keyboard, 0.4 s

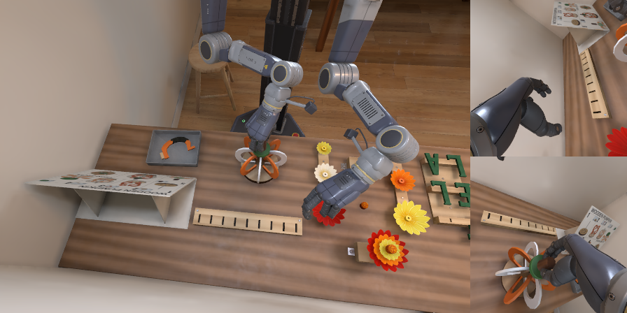R 61 725 392, 0 100 0, -62 0 -78, 18, tips 14 29 124, 24 62 126, 6 63 125, -10 43 56, -22 42 51. L 202 666 161, -9 92 -39, 94 21 27, 71, tips 15 -4 124, 24 -90 125, 6 -89 125, -10 -40 66, -21 -39 60. Base. Camera 908, -3 90 43, 100 4 0

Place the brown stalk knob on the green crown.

R> a1 s2 e34 x15 L> d1 x1
